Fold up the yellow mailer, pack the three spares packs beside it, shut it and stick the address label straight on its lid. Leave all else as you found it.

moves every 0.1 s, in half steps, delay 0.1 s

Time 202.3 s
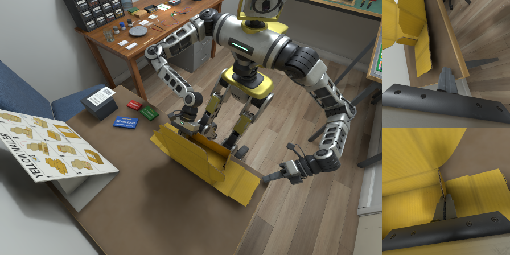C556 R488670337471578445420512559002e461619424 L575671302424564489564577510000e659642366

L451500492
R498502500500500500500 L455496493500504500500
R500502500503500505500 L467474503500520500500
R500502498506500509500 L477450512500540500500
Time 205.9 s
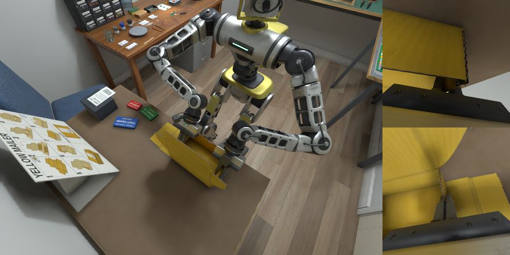C556 R489670336462578451420500560002e464617419 L528670302466578448579495439011e618642328

L503530495496494491510
L503536495496494491505
L503542495
hold
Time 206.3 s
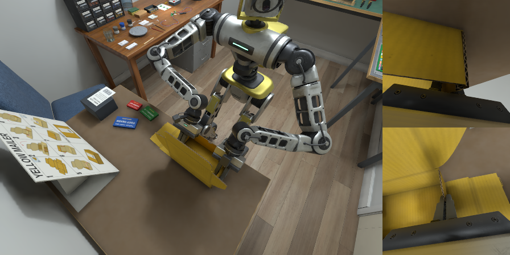C556 R489670336462578451420500561002e464617419 L529671302467579448579494440016e617643329

hold
L499532496
hold
hold
L494518491496498497500
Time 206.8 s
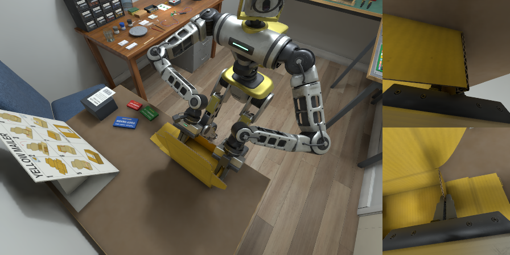C556 R489670336462578451420500561002e464617419 L529672302467579448579493439016e617643329

L490508488496502497484
L490504488
L496506489
hold
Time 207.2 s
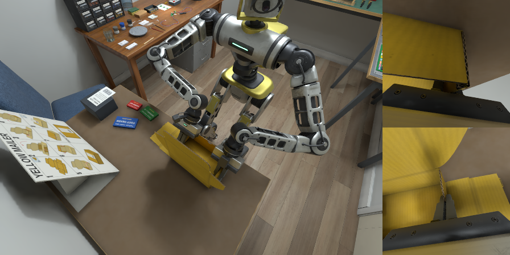C556 R488670336462578451421500561003e464617419 L527671301466580450578494437011e616642328

L500506492492496498500
hold
L502508492
L502516492
